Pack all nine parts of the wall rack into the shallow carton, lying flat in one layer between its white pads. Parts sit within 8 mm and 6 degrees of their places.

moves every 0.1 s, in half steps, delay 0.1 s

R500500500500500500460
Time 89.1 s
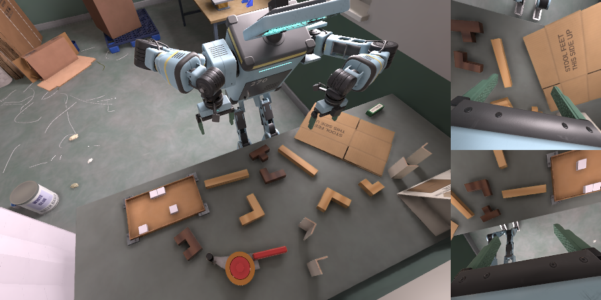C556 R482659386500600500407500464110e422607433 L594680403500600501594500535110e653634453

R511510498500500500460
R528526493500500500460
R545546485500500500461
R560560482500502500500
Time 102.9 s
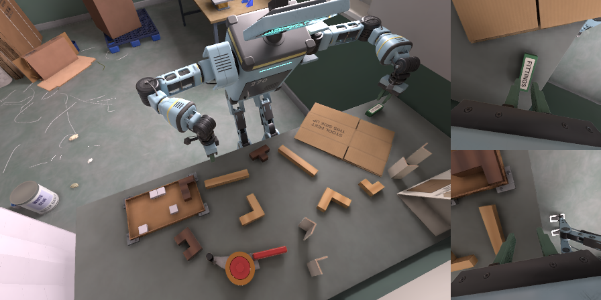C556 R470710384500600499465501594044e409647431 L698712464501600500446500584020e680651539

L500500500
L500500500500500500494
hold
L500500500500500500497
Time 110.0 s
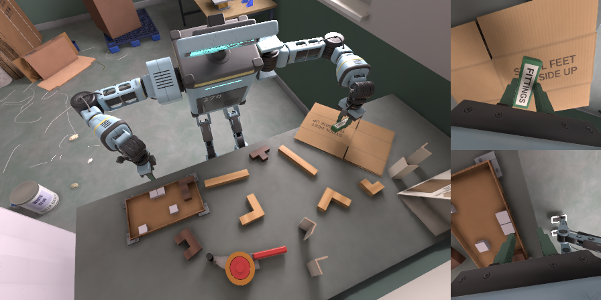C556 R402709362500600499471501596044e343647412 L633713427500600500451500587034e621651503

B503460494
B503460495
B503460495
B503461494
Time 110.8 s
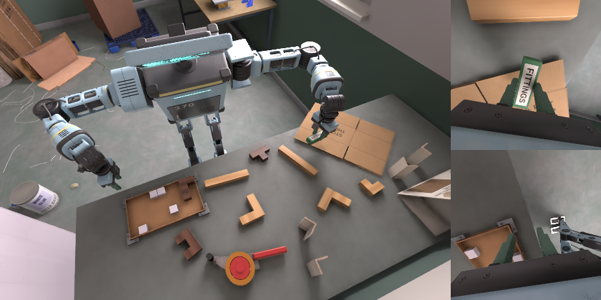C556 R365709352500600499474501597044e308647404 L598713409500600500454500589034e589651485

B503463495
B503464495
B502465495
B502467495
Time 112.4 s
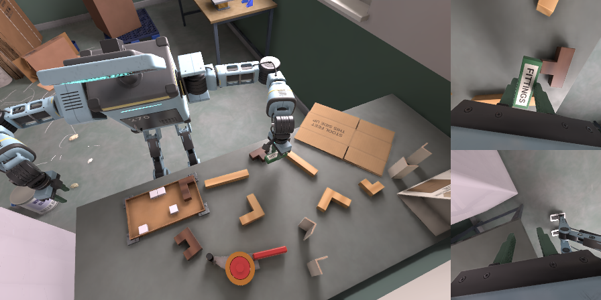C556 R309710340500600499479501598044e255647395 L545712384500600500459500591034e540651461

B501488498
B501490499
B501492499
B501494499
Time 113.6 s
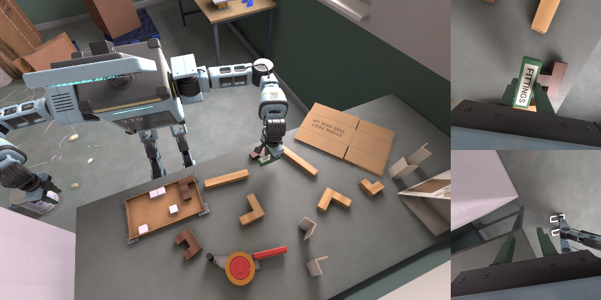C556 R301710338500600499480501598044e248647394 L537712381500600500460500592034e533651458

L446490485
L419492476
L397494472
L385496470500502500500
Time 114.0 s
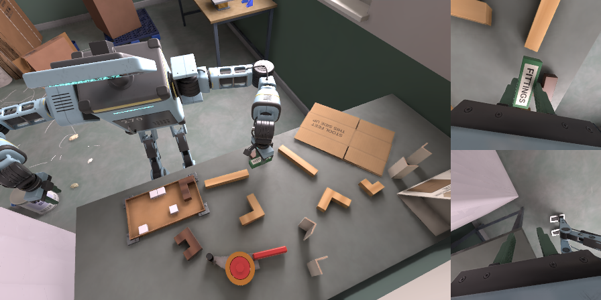C556 R301709338500600499480501598044e248647394 L524711377500600500460500592034e533651455

L380496467
L378498465
L380498466502502502500e494502414
L380500467e489500409
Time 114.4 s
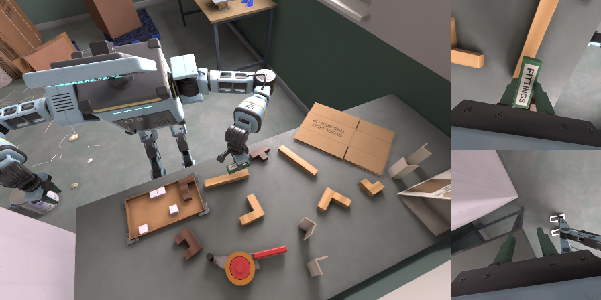C556 R301710338500600499480501598044e248647394 L497710370500600500461500592034e533653441

L380500467e480504401
L378502467e468508391
L378502467e460508390
L378502467e450508390
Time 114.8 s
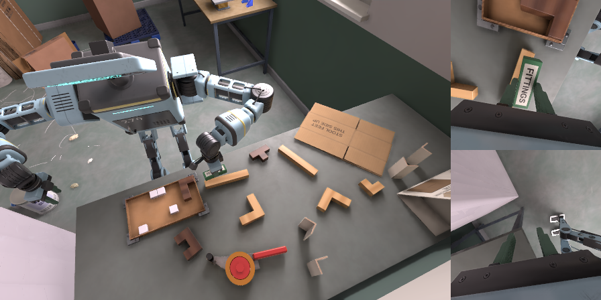C556 R301709338500600499480501598044e248647394 L470711363500600501461499592034e528654419

L380502467500502500500e439508392
L380502467e428508397
L380504467e421508403
L380506467498502502500e412508410
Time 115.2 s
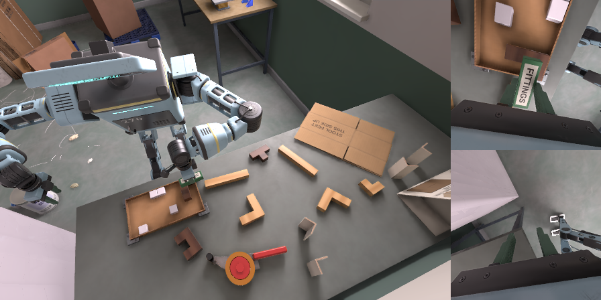C556 R301709338500600499480501598044e248647394 L443711357500600501462499593034e514655394

L380506467e404508419
L380506467e395504425
L380508467
L380512467500502500500
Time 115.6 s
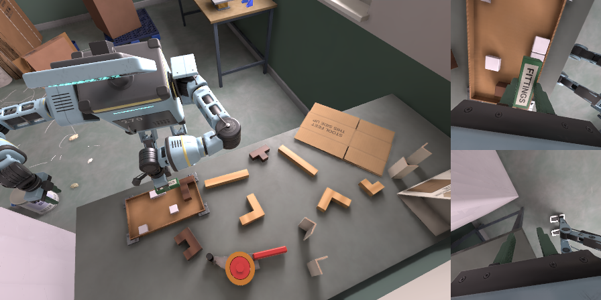C556 R301710338500600499480501598044e248647394 L416713350500600501463499593034e493657376

L382514468
L391518471
L405520474
L430522480
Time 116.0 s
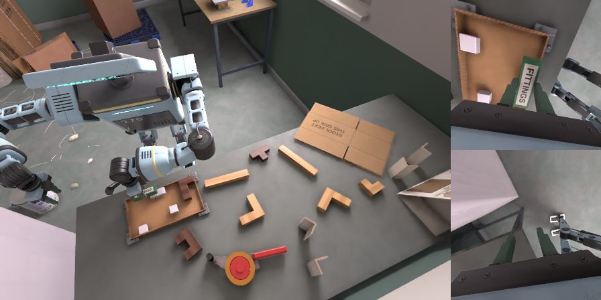C556 R301710338500600499480501598044e248647394 L391716344500600501464499593034e468659366

L456524486
L479516492
hold
hold
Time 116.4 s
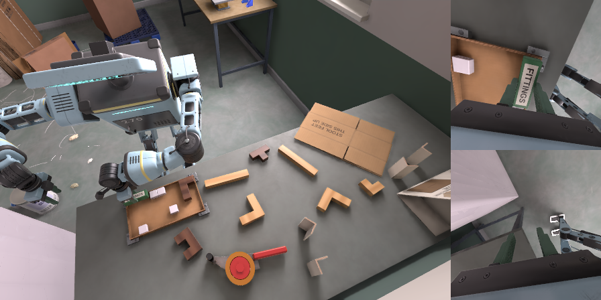C556 R301710338500600499480501598044e248647394 L382720341500600501464499593034e456662365

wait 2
L500500500
L500502500500502500500
L502506498500502502500
L502510498
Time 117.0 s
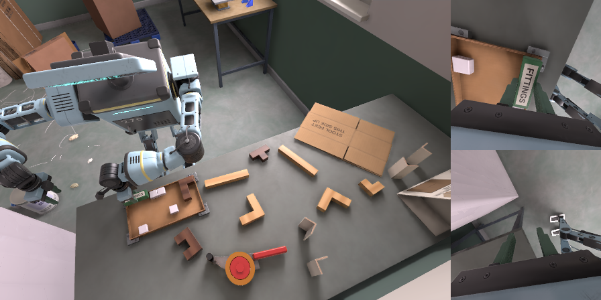C556 R301710338500600499480501598044e248647394 L382720341500600501464499593034e456662365

L502510498
L500510500
L500510500
L500510500
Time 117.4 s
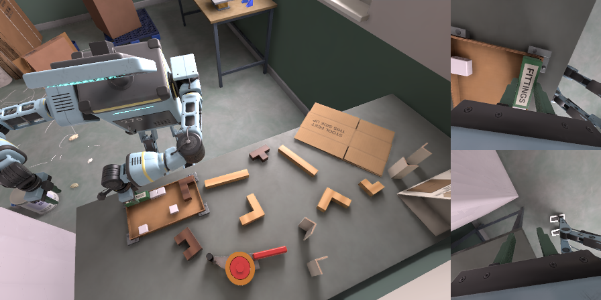C556 R301710338500600499480501598044e248647394 L383723341499600501464499593034e457663365

L500510500
L500510502
L500510502
L500510502
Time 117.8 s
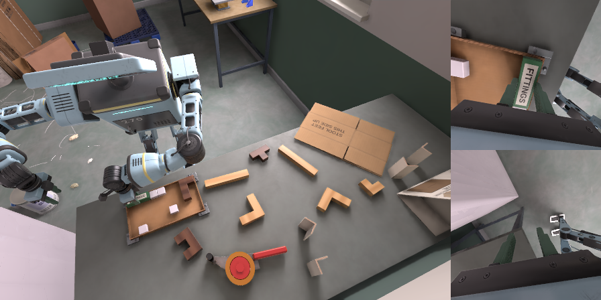C556 R301710338500600499480501598044e248647394 L383725341499600501464499593034e457664365

L500506500
hold
hold
L500502500500500500510
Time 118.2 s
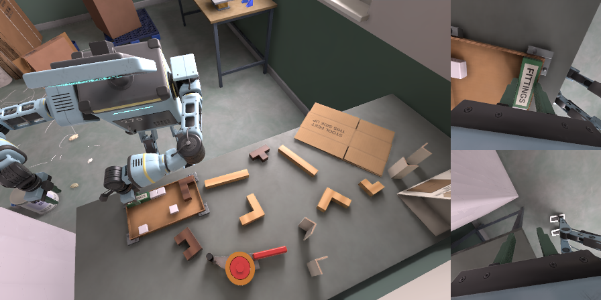C556 R301709338500600499480501598044e248647394 L383726341499600501464499593034e457665365

hold
hold
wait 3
L500482500
L507464497
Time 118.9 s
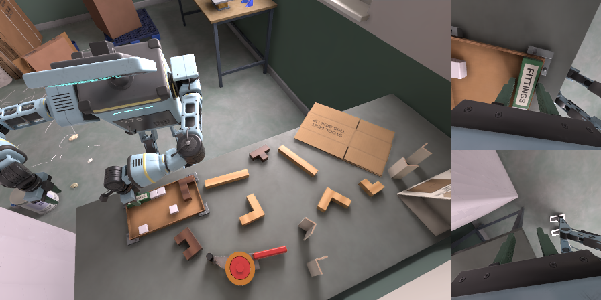C556 R301710338500600499480501598044e248647394 L383726341499600501464499593044e457665365

L542464489
L582476483500498500511
L608486476
L618490473
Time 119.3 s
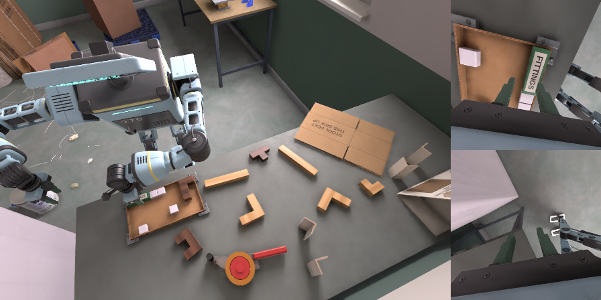C556 R301710338500600499480501598044e248647394 L392720339499600500464499593052e465661366

L622490474
L622490474500498500500
L624492474
L624492472
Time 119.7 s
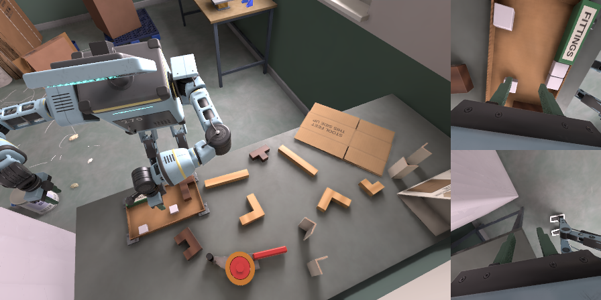C556 R301710338500600499480501598044e248647394 L418718333499600500463499593055e486660372

L622492472500498498500
L622494474e554486538
L622494474500498500500e549486537
L622496472500498500500
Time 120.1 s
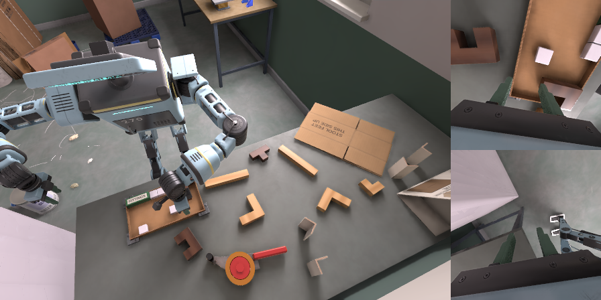C556 R301709338500600499480501598044e248647394 L446716327499600500462499593055e501657381

L624498472
L624498474
L622500474500498500500
L620504474
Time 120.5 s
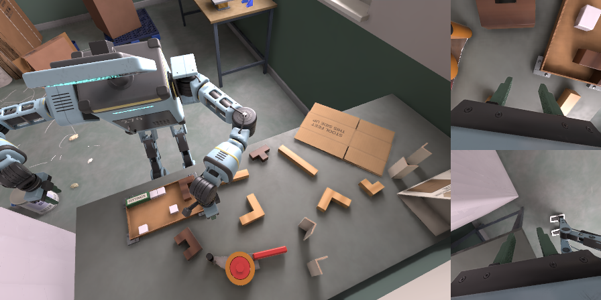C556 R301710338500600499480501598044e248647394 L473715320499600500461499592055e509656389

L612508476500498498500
L597512480
L572520484
L548524490
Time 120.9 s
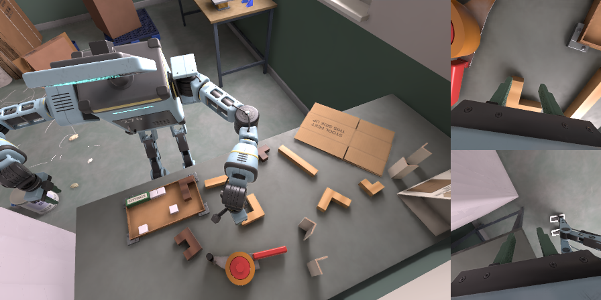C556 R301709338500600499480501598044e248647394 L498717315499600501460499592055e511657390

L523516494
hold
hold
hold
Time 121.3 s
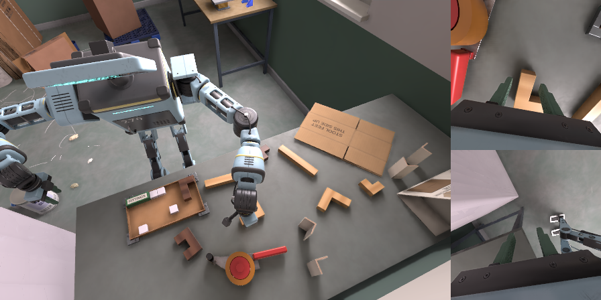C556 R301709338500600499480501598044e248647394 L504721313499600501460499592055e510658390

L499512504498498500500
L501526506498498500491
L501530504
L500524500
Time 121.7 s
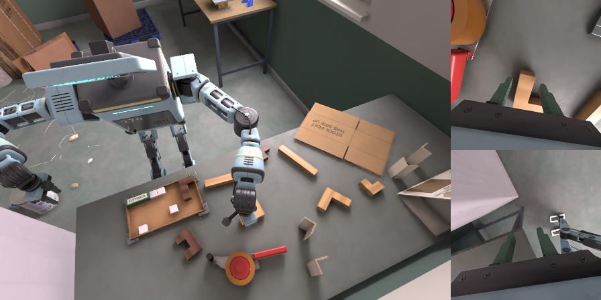C556 R301710338500600499480501598044e248647394 L504723314499600500459500591054e511660391

L500516500
L500510500
hold
L500502500
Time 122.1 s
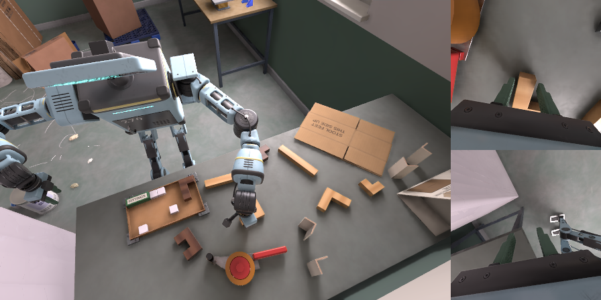C556 R301710338500600499480501598044e248647394 L504727314499600500459500591046e510661390

L500500500500500500460
L500500500500500500460
L500500500500500500461
hold
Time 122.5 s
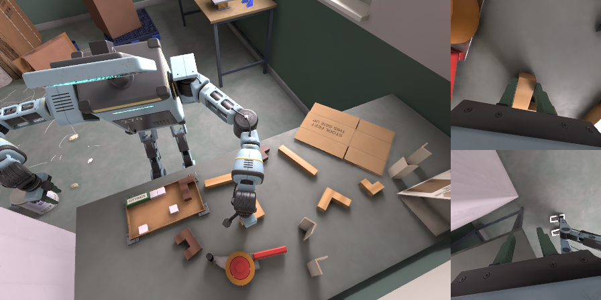C556 R301710338500600499480501598044e248647394 L504727314499600500459500591035e510661390

hold
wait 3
L500482500
L496462501
L479442505
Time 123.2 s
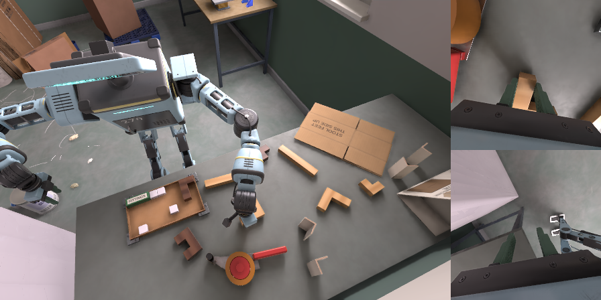C556 R301710338500600499480501598044e248647394 L504725314499600500459500591034e510661391

L456432511
L426444518500502500500e508470503
L399464523
L386478525502502500500
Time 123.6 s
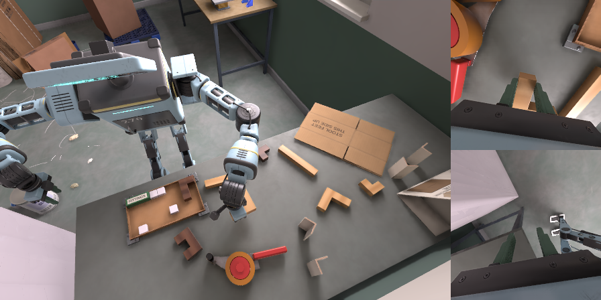C556 R301710338500600499480501598044e248647394 L492713317499600499460500592034e512655392

L384486527502504500500
L382494527
L384498527
L384504527502502500500
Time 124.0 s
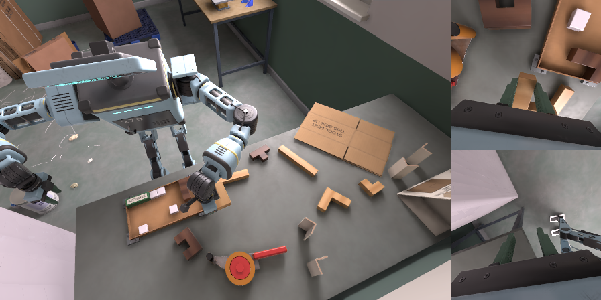C556 R301709338500600499480501598044e248647394 L466710323500600500461500592034e510654389

L386510527502504500500e461502465
L394516525e461502467
L409522521500502500500
L435528515
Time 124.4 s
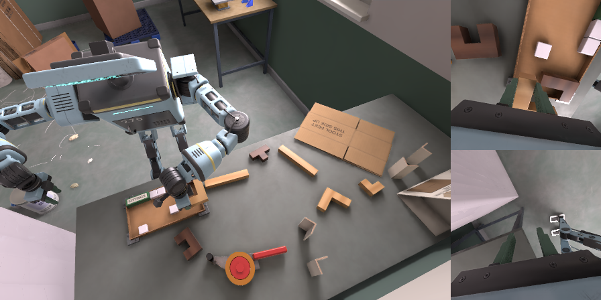C556 R301710338500600499480501598044e248647394 L442713329500600500463500593034e501655381

L462530510
L483520503
hold
hold
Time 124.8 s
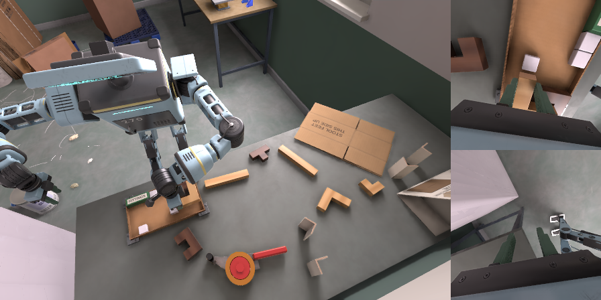C556 R301709338500600499480501598044e248647394 L435718331500600500463500593034e496658378

hold
L500502502
L500506502500502500500
L500508502
L500508502
L502510502
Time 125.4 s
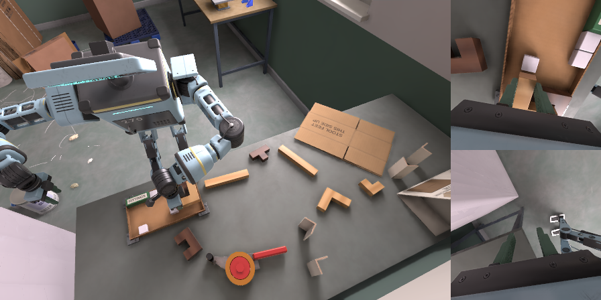C556 R301710338500600499480501598044e248647394 L434719331499600500464500593034e496659378

L502510500
L500510500
L500510500
L500512500
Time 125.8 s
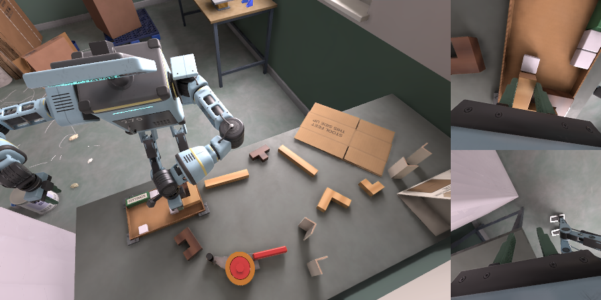C556 R301710338500600499480501598044e248647394 L435721332499600500464500593034e496660378

L500512500
L498510500
L500510502
L500510502
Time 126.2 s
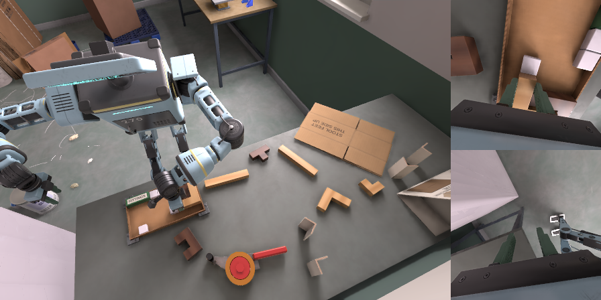C556 R301710338500600499480501598044e248647394 L434724331499600500464500593034e496661378

L500510500
L500508500
L500504500
hold
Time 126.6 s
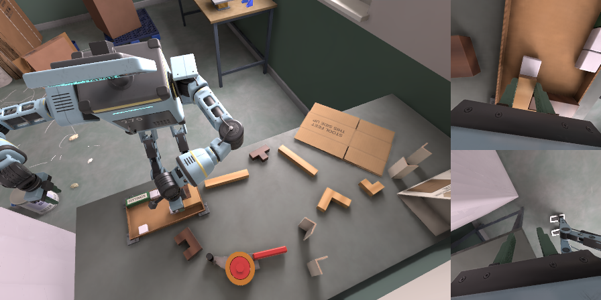C556 R301710338500600499480501598044e248647394 L434726332499600500464500593034e496662378

hold
L500502500500500502510
hold
hold
hold
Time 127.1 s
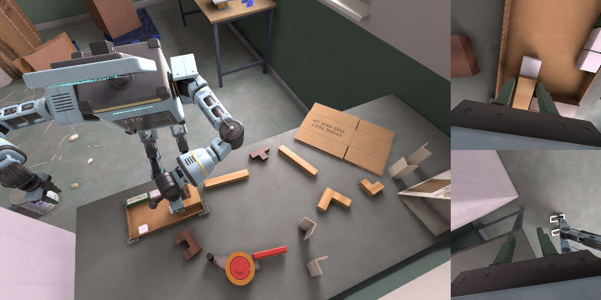C556 R301710338500600499480501598044e248647394 L434726332499600500464500593044e496663379

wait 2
L500480498
L500462488500498500500
L503454458500490500500
L504456426502480500511
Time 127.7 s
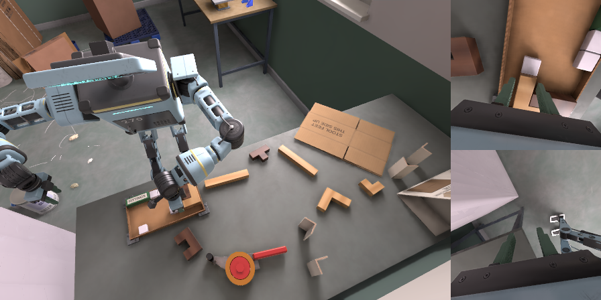C556 R301709338500600499480501598044e248647394 L434722330499600500464500593044e496661378

L506464402502476498500
L508478394500474498500
L506496402498476500500
L506508414498480500500
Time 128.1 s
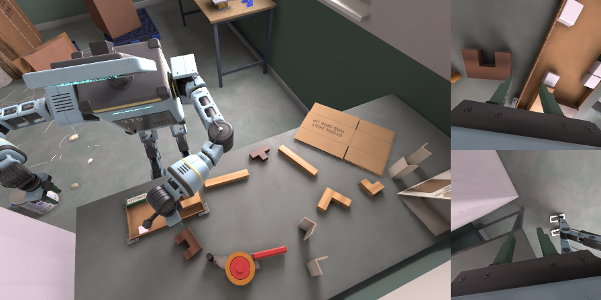C556 R301710338500600499480501598044e248647394 L435715311499600501448498586055e484657371

L506522438498486498500
L504532462498490498500
L503528482
hold
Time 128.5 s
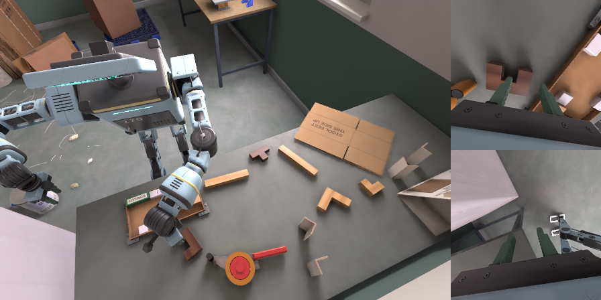C556 R301710338500600499480501598044e248647394 L436719297499600501438498579055e469658366

hold
hold
L500514502
L502528502500500500491
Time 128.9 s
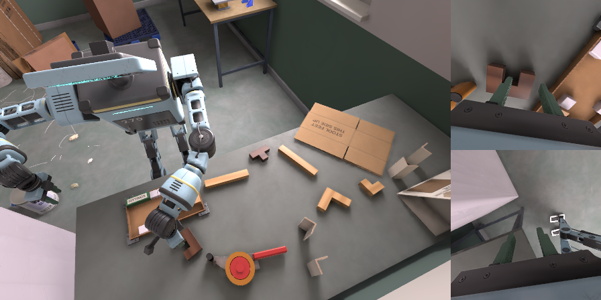C556 R301709338500600499480501598044e248647394 L436720296499600501438499579055e469659366

L502532502
L500524502
L498516502
L500510500
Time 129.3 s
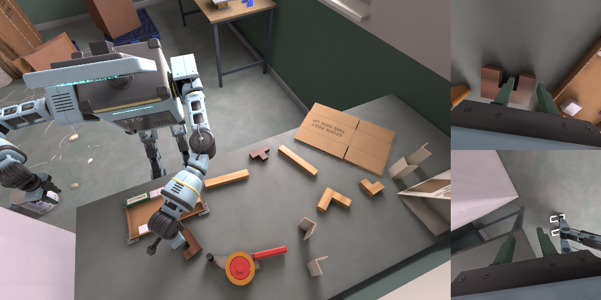C556 R301710338500600499480501598044e248647394 L437726297499600501438499579046e468662366

hold
hold
L500500498500500500460
L500500500500500500460
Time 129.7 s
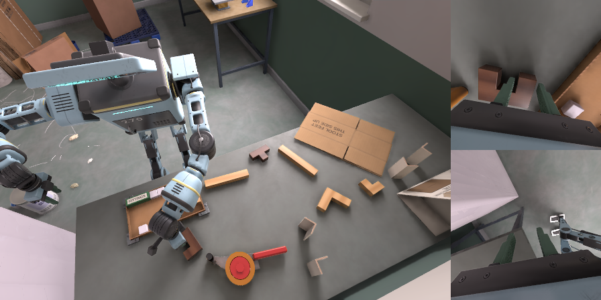C556 R301710338500600499480501598044e248647394 L436728297499600501438499579046e468663367

L498500500500500500460
hold
hold
hold
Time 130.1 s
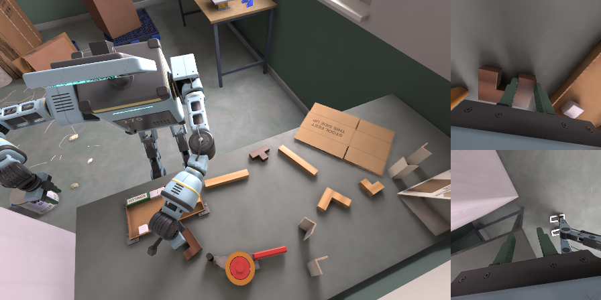C556 R301710338500600499480501598044e248647394 L436728297499600501438499579034e468663366

L500480500
L499460504
L492440521500502500500
L484432544500506500500
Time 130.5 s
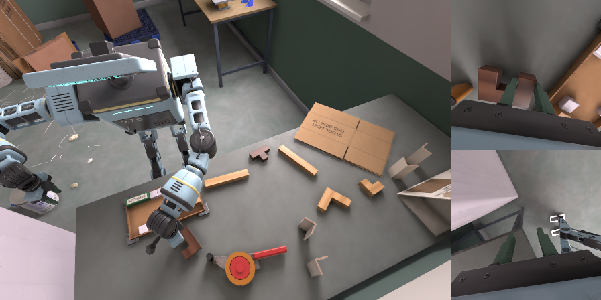C556 R301710338500600499480501598044e248647394 L436722298499600501438499579034e469661366

L476444567500510500500
L469466586500514500500
L463480599502516500500
L459486609502516500500e547490522
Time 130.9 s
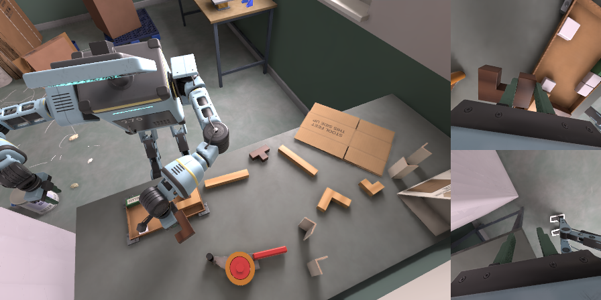C556 R301710338500600499480501598044e248647394 L431711313499600500445500584034e482656370

L458496615502518500500
L458504619502518500500
L459514611502516500500
L463522599502514498500
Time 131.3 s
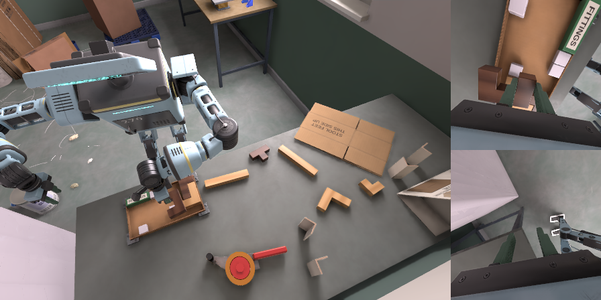C556 R301710338500600499480501598044e248647394 L422711338499600500457500590034e490655374

L473530577502512498500
L481534550500508500500
L489528527500504500500
hold
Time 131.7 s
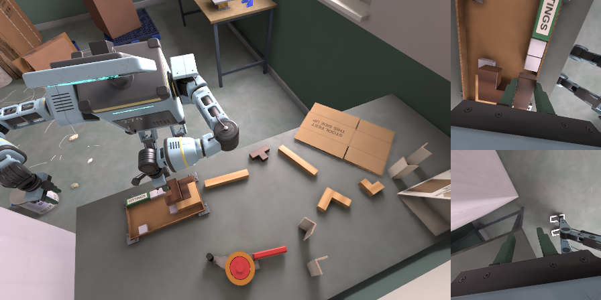C556 R301710338500600499480501598044e248647394 L417717353500600500464500593034e491659375

hold
hold
L500502502
L499506504502500500500
L500510502
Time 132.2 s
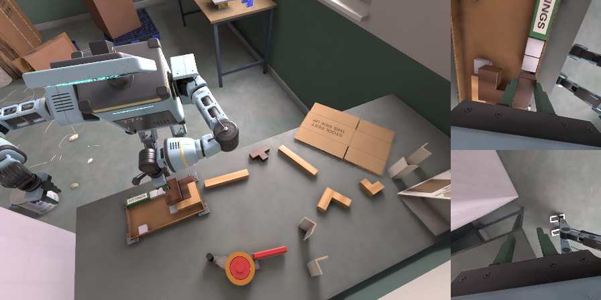C556 R301709338500600499480501598044e248647394 L417718354500600500464500593034e491660375

L500510500
L500510500
L502510500
L502510500
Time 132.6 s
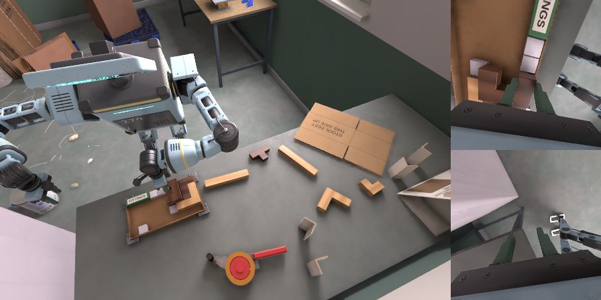C556 R301710338500600499480501598044e248647394 L416720354500600501464499593034e491661375

L500510500
L500510500
L500510500
L500512500
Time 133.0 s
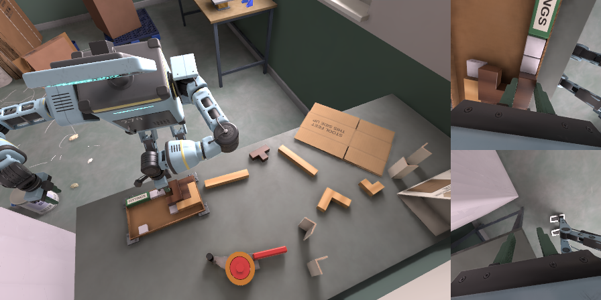C556 R301710338500600499480501598044e248647394 L417723354500600501464499593034e491663376

L500512500
L498510500
L500508500
L500508500
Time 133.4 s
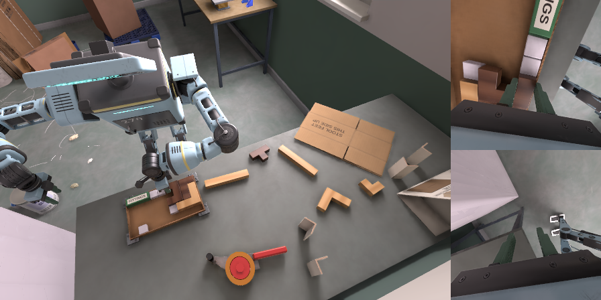C556 R301710338500600499480501598044e248647394 L417725354499600501464499593034e491664376

hold
L500502502
hold
hold
L500502500500500500510
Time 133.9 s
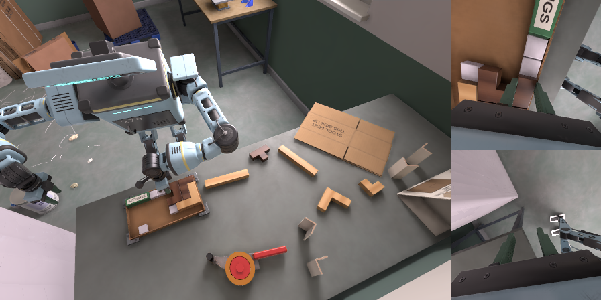C556 R301710338500600499480501598044e248647394 L416726354500600501464499593034e491665376

hold
hold
hold
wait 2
L500482500e501482496
